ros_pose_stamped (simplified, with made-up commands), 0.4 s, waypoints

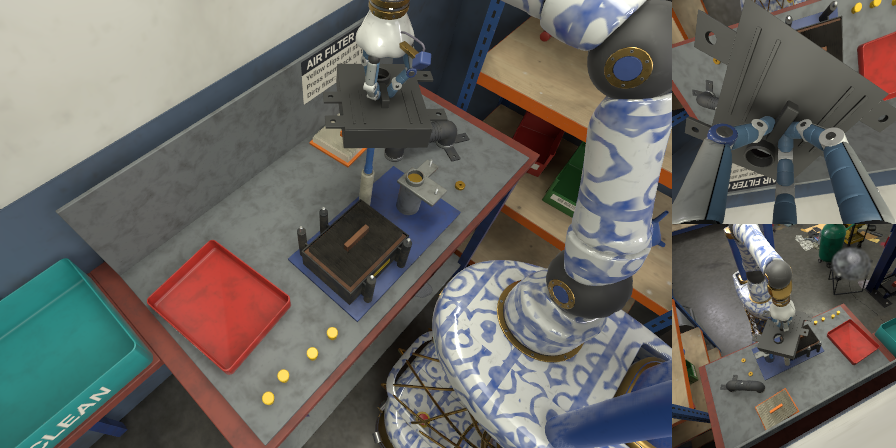R 513 -33 1226, -1 0 -100, 69 72 0, 6, tips 0 -20 146, 7 5 144, -3 4 145. Base. Camera 160 459 1725, 36 -39 -85, -73 -69 1
pose: {position: {x: 0.5135, y: -0.0327, z: 1.2259}, orientation: {x: -0.374, y: -0.927, z: -0.001, w: 0.003}}
gripper: {position: 0.0061}
thumb: {thumb_x: 0.0000, thumb_y: -0.0197, thumb_z: 0.1465}
index: {index_x: 0.0065, index_y: 0.0045, index_z: 0.1437}
middle: {middle_x: -0.0035, middle_y: 0.0044, middle_z: 0.1453}
base: {forward: 0.0000, left: 0.0000, turn_left: 0.000}

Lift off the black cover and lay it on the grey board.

pose: {position: {x: 0.6336, y: 0.0098, z: 1.1625}, orientation: {x: -0.241, y: -0.971, z: 0.004, w: -0.002}}
gripper: {position: 0.0147}
thumb: {thumb_x: 0.0000, thumb_y: 0.0041, thumb_z: 0.1337}
index: {index_x: -0.0151, index_y: -0.0089, index_z: 0.1260}
middle: {middle_x: 0.0212, middle_y: -0.0124, middle_z: 0.1234}
base: {forward: 0.0000, left: -0.0001, turn_left: 0.000}
